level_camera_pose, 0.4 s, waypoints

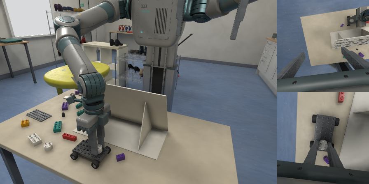R -139 456 469, 0 100 0, 39 0 92, 30. L 181 33 466, 0 100 0, -92 0 39, 128. Base. Camera 1249, 1 42 91, 100 -3 0
R465614367500600500539500592030 L545508367500600500408500539128 B500500500

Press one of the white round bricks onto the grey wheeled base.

R465615367500600500539500592014 L545508366
